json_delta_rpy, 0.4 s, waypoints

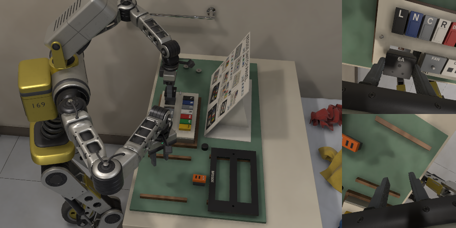R 319 -300 131, 0 0 -100, -94 -34 0, 40. L 451 85 119, 0 0 -100, -35 -94 -1, 55. Base. Camera 99 -1337 1311, 18 72 -67, 97 -24 1

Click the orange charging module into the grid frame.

{"right": {"position": {"x": -0.1, "y": 0.1, "z": 0.0}}, "left": {"position": {"x": 0.4, "y": 1.0, "z": -4.7}, "rotation": {"roll": -0.1, "pitch": 0.0, "yaw": 0.3}, "grip": 0.41}}
